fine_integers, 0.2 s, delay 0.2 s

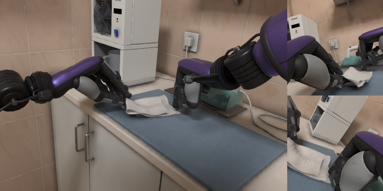R 950 -336 878, 36 21 -91, 88 25 41, 0, tips 37 77 141, 30 82 218, 11 76 130, -17 70 116, -39 68 105. L 913 -144 899, 34 -73 -60, -71 22 -67, 0, tips 25 -69 219, 36 -91 220, 7 -88 219, -22 -88 212, -48 -91 192. Camera 169 -255 1204, 93 5 -37, 8 -99 7
95028,-33569,87757,17222,23479,5918,0,3694,7666,14056,3029,8240,21752,1083,7605,13024,-1746,7027,11595,-3877,6820,10458,91341,-14373,89912,13456,-23977,13756,0,2503,-6950,21853,3648,-9148,22042,714,-8798,21904,-2170,-8781,21245,-4843,-9140,19151

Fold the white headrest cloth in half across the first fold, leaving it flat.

95262,-33171,87760,17210,23475,5900,0,3692,7683,14047,2969,8338,21763,1032,7610,13021,-1751,7082,11609,-3873,6829,10458,91314,-14385,89890,13457,-23974,13753,0,2926,-9789,20771,3503,-7505,21420,773,-8094,21535,-2171,-8775,21244,-4838,-9138,19152
